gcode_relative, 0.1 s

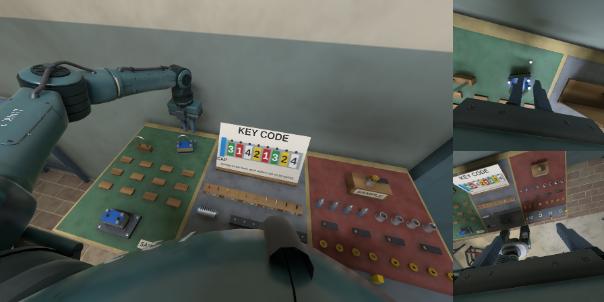R 336 -245 1371, 0 0 -100, 0 -100 0, 110. L 589 289 947, 0 0 -100, -1 -100 0, 21. Base. Head 14 48. Camera 106 19 1411, 65 16 -74, 24 -97 0

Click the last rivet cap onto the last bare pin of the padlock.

T2 G91 G1 X6.2 Y-1.2 Z-12.0
